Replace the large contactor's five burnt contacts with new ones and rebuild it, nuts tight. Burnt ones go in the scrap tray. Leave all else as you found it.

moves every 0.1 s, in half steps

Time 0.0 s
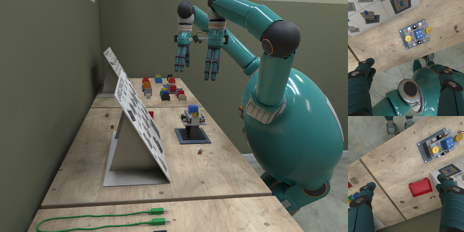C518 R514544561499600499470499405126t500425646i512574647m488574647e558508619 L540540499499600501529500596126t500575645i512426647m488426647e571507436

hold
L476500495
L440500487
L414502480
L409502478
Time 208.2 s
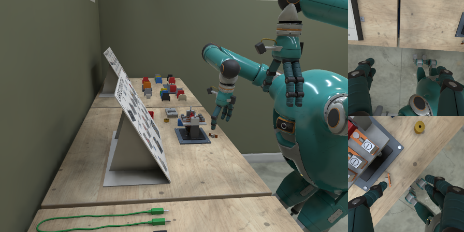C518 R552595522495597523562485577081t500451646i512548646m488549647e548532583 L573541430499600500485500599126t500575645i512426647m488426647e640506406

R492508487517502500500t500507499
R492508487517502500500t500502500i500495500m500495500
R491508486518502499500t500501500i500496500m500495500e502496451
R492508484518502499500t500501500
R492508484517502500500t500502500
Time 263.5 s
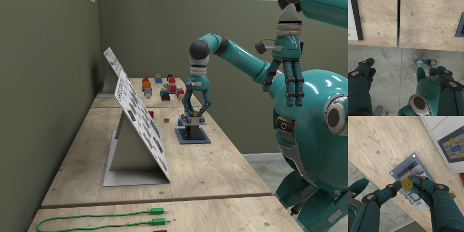C518 R526579504500600500417500556015t500483645i512517646m488515646e553520574 L573540430499600500485500599126t500575645i512426647m488426647e640506406

R498500496502616501500
R498500496502616501500e517476488
R498500496500608503500
R498500499499568502500
R498500499500526500500
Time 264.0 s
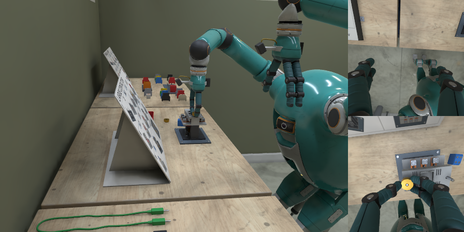C518 R525579503500600500496500600015t500484645i512517646m488515646e557514571 L573541430499600500485500599126t500575645i512426647m488426647e640506406

hold
hold
Rt500511496i500490497m500491497
R500500500500496500500t500504499i500497499m500497499
R500500500500488500500t500499500i500501500m500501500
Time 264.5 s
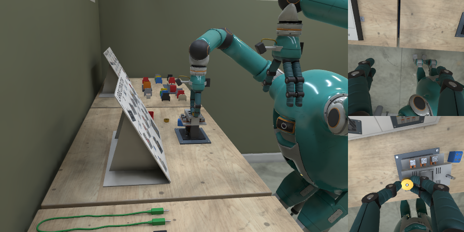C518 R525579503500600500497500600016t500483645i512517647m488516647e557514571 L573540430499600500485500599126t500575645i512426647m488426647e640506406

R500500500498474499500t500498500i500502500m500502500
R500500500498440499500t500497500i500502500m500503500e494510505
R500500500500406500500
R502500501500388500500
R502500501498384499500e484522508
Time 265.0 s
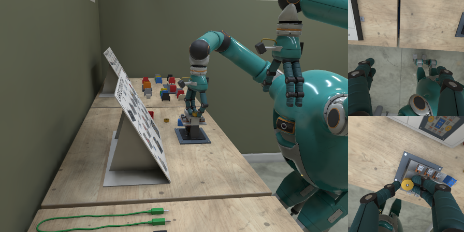C518 R526579503500600500438500579023t500480645i512520647m488519647e554518573 L573541430499600500485500599126t500575645i512426647m488426647e640506406

R502500501498384499500
R502500501500384500500t500501500e488520506
R499502502500384500500
R499500502501384498500e490520503
R499500502500384497500m500499499
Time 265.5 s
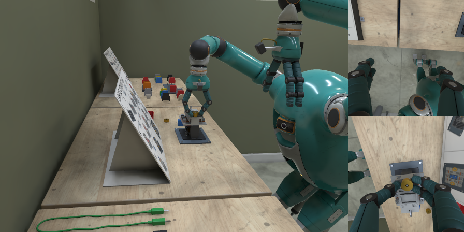C518 R526579504500600500401500483022t500481645i512520647m488520647e551524575 L573541430499600500485500599126t500575645i512426647m488426647e640506406

R500500500500384497500t500499500m500500499e492518504
R499500502500384500500m500501500
R499500502500384500500m500501500
R499502502500384500500e492518501
R497500500498384499500
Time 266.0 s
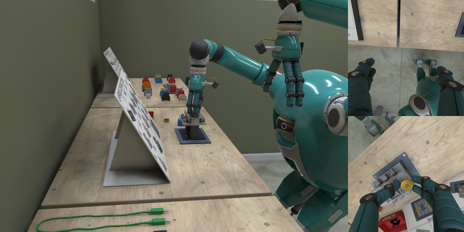C518 R525579504500600500468500405023t500480645i512520647m488520646e548529575 L573541430499600500485500599126t500575645i512426647m488426647e640506406

R498498499501384498500
R498500499501384498500t500499500e494516495
R498500499500384500500
R498500499500384500500e496512499
R498502499501384498500
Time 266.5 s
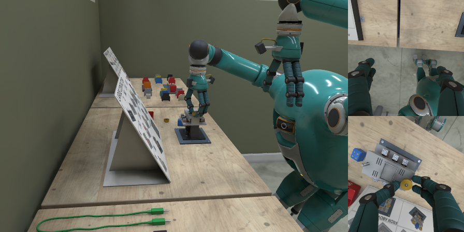C518 R525579504500600500568500427024t500479645i512520647m488520646e547534575 L573540430499600500485500599126t500575645i512426647m488426647e640506406

R498500499501384498500
R500500497498382499500e496512499
R500500497498384499500
R501500498500384500500
R501500498500384500500e497510498
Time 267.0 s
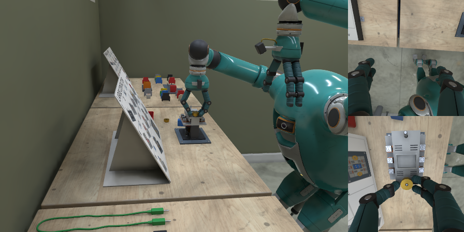C518 R525579504500600500597500526024t500479645i512520647m488520646e545538574 L573540430499600500485500599126t500575645i512426647m488426647e640506406

R501500498500384500500
R501500498501392498500
R501500498501432498500
R500500500500474500500
R500500500
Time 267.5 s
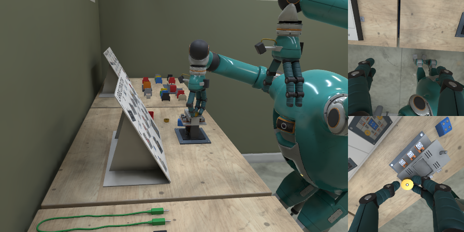C518 R525579503500600500554500584024t500479645i512520647m488520646e544540573 L573541430499600500485500599126t500575645i512426647m488426647e640506406

hold
Rt500504500i500495500m500496500
R500500500500502500500t500505500i500494500
R500500500500504500500m500496500
R500500500500510500500t500499500i500500499m500498500
R498500499500524500500t500505498i500494498m500496499
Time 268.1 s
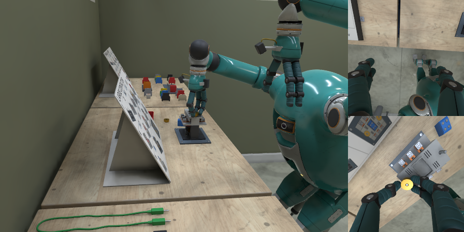C518 R525579504500600500557500582019t500481646i512518648m488518647e544540573 L573540430499600500485500599126t500575645i512426647m488426647e640506406

R498500499500560500500t500512495i500489496m500492497e505486504
R500500500500596500500t500517493i500486495m500488495
R500500500499612502500t500515494i500486495
R500500500499616502500t500515494e503488502
R502498501500616500500
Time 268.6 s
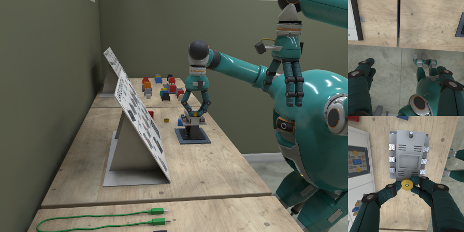C518 R525579504500600500599500514016t500483645i512517647m488516646e545537574 L573540430499600500485500599126t500575645i512426647m488426647e640506406

R502500501500616500500e504484501
R502500501500616500500
R502498501502616501500
R503500500502616501500e507482500
R503500500499616502500
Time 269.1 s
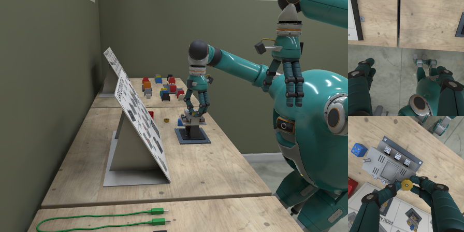C518 R525579504500600501559501419016t500483645i512516646m488516646e547533575 L573541430499600500485500599126t500575645i512426647m488426647e640506406

R503498500499616502500e508480503
R503500500500616500500
R503500500500616500500
R504500498500616500500e508480499
R504500498502618501500
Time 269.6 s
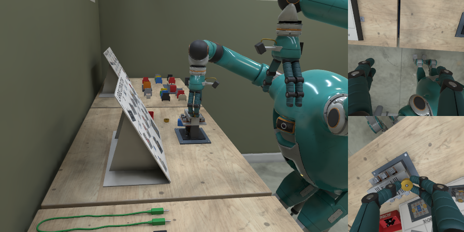C518 R525579504501600500457500410016t500483645i512516646m488516646e548529575 L573541430499600500485500599126t500575645i512426647m488426647e640506406

R504498498502618501500
R502500497500616500500e511476498
R502500497499616502500
R502500497500616503500
R502500497502616501500
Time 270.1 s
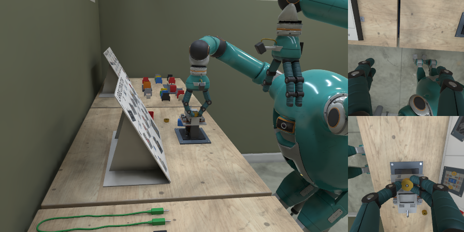C518 R526579504500600500400500495016t500483645i512516646m488516646e551523575 L573540430499600500485500599126t500575645i512426647m488426647e640506406

R500500497500616500500e513476492
R500500497500616500500
R500500497502616501500
R500500497502616501500e516476492
R500500500502616501500
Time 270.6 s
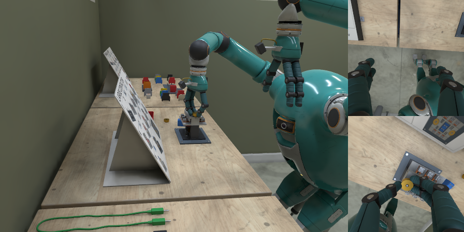C518 R525579503500600500448500586016t500484645i512517646m488516646e554518572 L573541430499600500485500599126t500575645i512426647m488426647e640506406

R500500500499608502500
R500500500500568500500
R500500500500526500500
hold
hold
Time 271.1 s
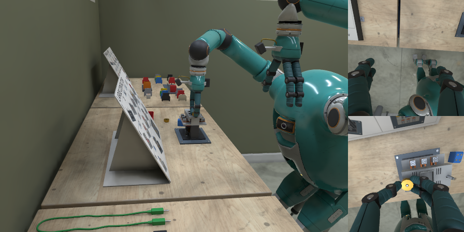C518 R525579503500600500498500600016t500483645i512517647m488516646e556515572 L573541430499600500485500599126t500575645i512426647m488426647e640506406

R501500498500498500500t500511496i500490497m500492498
R501500498500496500500t500504499i500497499m500497499
R503500500500490500500t500499500i500501500m500501500e502496497
R502500501500476500500t500498500i500502500m500502500
R502500501500440500500t500498500m500502500
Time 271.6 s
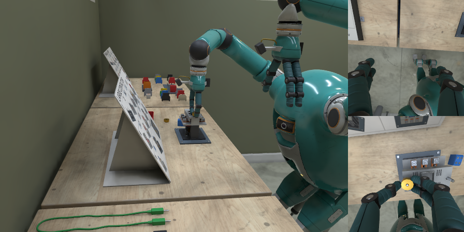C518 R525579503500600500489500599020t500482645i512519647m488518646e556515572 L573541430499600500485500599126t500575645i512426647m488426647e640506406

R502500501501404498500e487520508
R500500500500388497500
R500500500498386499500e485522506
R502500501498384499500m500499500
R502500501500382500500e488522506
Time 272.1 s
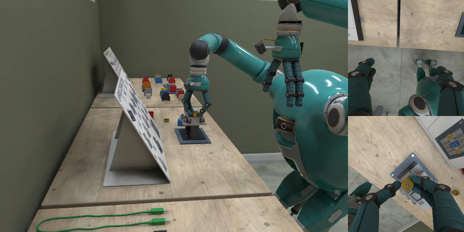C518 R526579504500600500411500546022t500481645i512520647m488520646e552521574 L573540430499600500485500599126t500575645i512426647m488426647e640506406

R499502502500384500500
R499500502498384499500m500499499e490516503
R499500502500384497500m500499499
R500500500500384500500
R499502502500384500500e490520500
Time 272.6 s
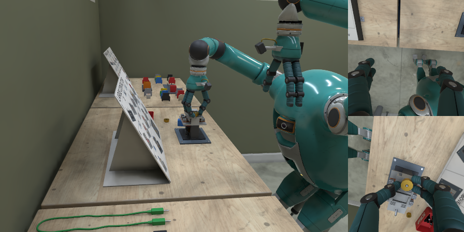C518 R526579504500600500418500443021t500481645i512520647m488519646e549527575 L573540430499600500485500599126t500575645i512426647m488426647e640506406

R499500502500384500500
R499498502501384498500
R497500500501384498500e494516501
R498500499498384499500t500500499
R498500499498384499500
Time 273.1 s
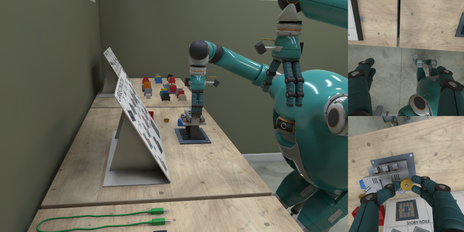C518 R525579504500600500511500401022t500480645i512520647m488519646e547531575 L573541430499600500485500599126t500575645i512426647m488426647e640506406

R498500499501384498500e495514496
R498500499501384498500
R500500497500384500500
R500502497500384500500t500501500e496514499
R500500497500384500500
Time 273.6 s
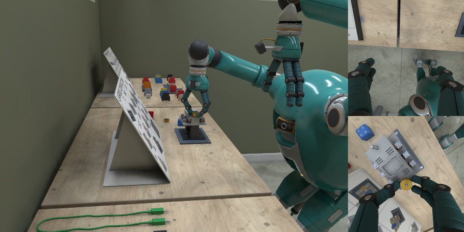C518 R525579504500600500593500462022t500480645i512520647m488519646e546536574 L573540430499600500485500599126t500575645i512426647m488426647e640506406

R500498497500384500500
R500500497501384498500e497514498
R501502498501384498500
R501500498500384500500e497510498
R501500498498390499500
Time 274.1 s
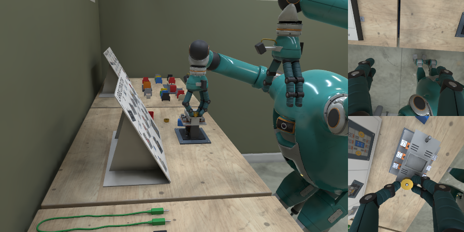C518 R525579503499600500577500564021t500480645i512520647m488519645e545539573 L573541430499600500485500599126t500575645i512426647m488426647e640506406

R500500500498430499500
hold
hold
hold
Rt500503501i500494500m500497501
R500500500502504501500
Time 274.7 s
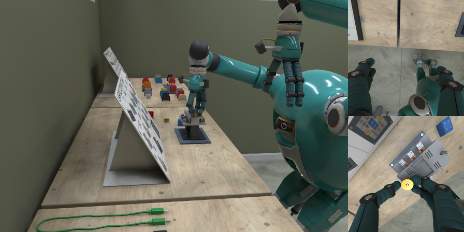C518 R525579503500600499554501584021t500481645i512519647m488518646e544541574 L573540430499600500485500599126t500575645i512426647m488426647e640506406

R500500500502510501500t500503501i500499500
R500500500500524500500t500502499i500496498m500499499e501492498
R498500499500560500500t500508496i500492496m500495497
R499500502500596500500t500514494i500487495m500490496e503488500
R499500502500612500500t500515493i500487495m500489496
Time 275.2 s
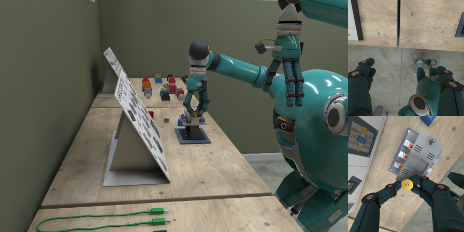C518 R525579504500600500584500553017t500483645i512517646m488517646e545539574 L573541430499600500485500599126t500575645i512426647m488426647e640506406

R499500502499616502500e505482504
R502500501499616502500i500487496m500490497
R502498501500616500500
R502498501500616500500e504486501
R502500501502616501500
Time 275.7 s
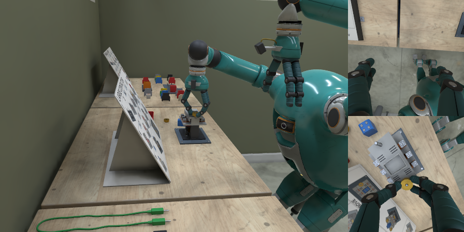C518 R525579504500600500587500451016t500483645i512516647m488516646e546535575 L573541430499600500485500599126t500575645i512426647m488426647e640506406

R503500502502616501500e506484502
R504500501500616500500
R503500500499616502500e508480503
R503500500500616500500
R504500501500616500500
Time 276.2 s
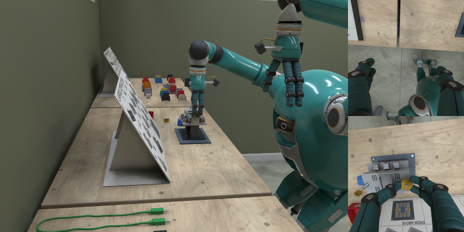C518 R525579504500600500499500400016t500483645i512516647m488516646e548531575 L573540430499600500485500599126t500575645i512426647m488426647e640506406

R504500498502616501500e510478497
R504500498502616501500
R504498498500616500500
R504500498500616500500e508482499
R502500497502616501500
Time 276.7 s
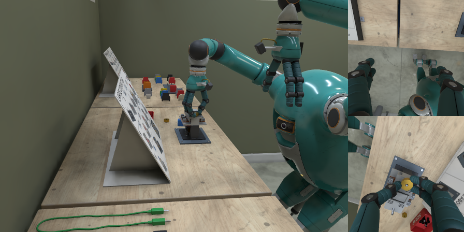C518 R525579504501600500411501454016t500483645i512516647m488516646e550526575 L573541430499600500485500599126t500575645i512426647m488426647e640506406

R504500495502616501500e512478497
R502500497499616502500
R502500497499616502500e512476494
R501500496500616500500
R501500496500616500500
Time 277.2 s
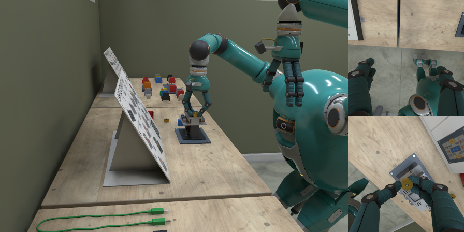C518 R526579504500600500417500556016t500483644i512516647m488516646e553520574 L573540430499600500485500599126t500575645i512426647m488426647e640506406

R500500497500618500500e514476491
R500500497502616501500
R500500497502608501500
R498500499500568500500
R498500499500526500500
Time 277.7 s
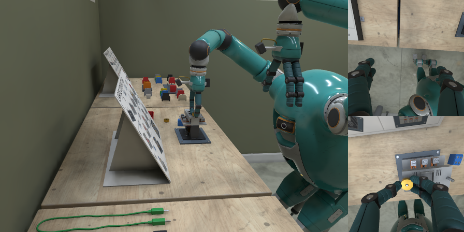C518 R525579503500600500496500600016t500483644i512516647m488516646e556515572 L573541430499600500485500599126t500575645i512426647m488426647e640506406

hold
hold
Rt500511496i500491497m500492497
R501500498498496499500t500504499i500497499m500497499
R501500498498488499500t500499500i500501500m500501500
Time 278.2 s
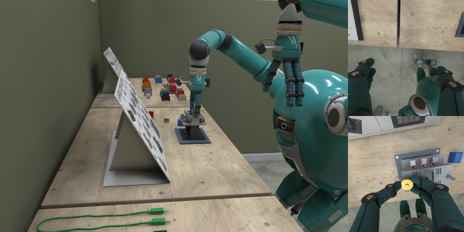C518 R525579503500600500496500600017t500483645i512517647m488517646e556515572 L573540430499600500485500599126t500575645i512426647m488426647e640506406

R500500500500476500500t500498500i500502500m500502500e500500500
R500500500500440500500t500498500m500502500
R503500500498404499500
R502500501498388499500e487520510
R500500503500384500500
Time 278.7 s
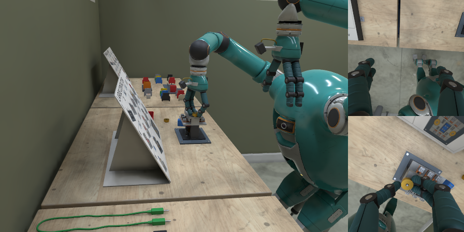C518 R526579504500600500430500571022t500481645i512520647m488519646e554519573 L573540430499600500485500599126t500575645i512426647m488426647e640506406

R500500500500384500500
R500502500498384499500e488522506
R500500503500384497500
R500500503501384498500
R500500500500384500500e490518503
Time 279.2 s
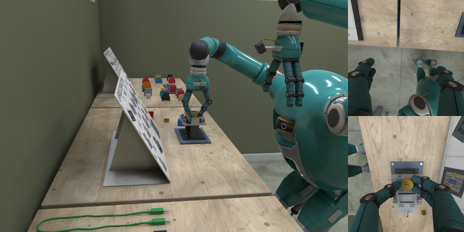C518 R526579504500600500404500472022t500481645i512519647m488520646e550525575 L573540430499600500485500599126t500575645i512426647m488426647e640506406

R500500500498384499500
R499500502498384499500e492516501
R498502503500384500500
R499500502500384500500m500499500
R497500500501384498500e492518497
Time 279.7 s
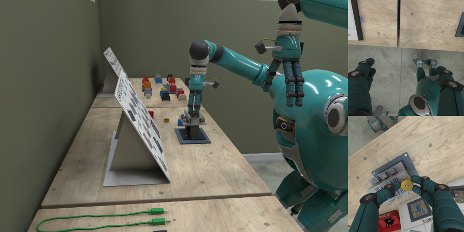C518 R525579504500600500479500402022t500480645i512519647m488519646e548530575 L573541430499600500485500599126t500575645i512426647m488426647e640506406

R498500499501384498500i500502500
R498500499500384500500e494514498
R498500499500384500500
R497500498498384499500
R497500498500384497500e495514496
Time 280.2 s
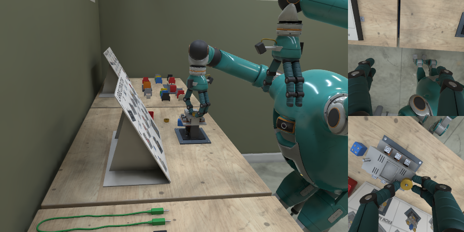C518 R525579504500600500576500435023t500480645i512521647m488519646e546535575 L573541430499600500485500599126t500575645i512426647m488426647e640506406

R500500497501384498500
R502500497500384500500
R501500498500384500500m500501500e497512498
R500500497500384500500
R500500497500384500500e498506499
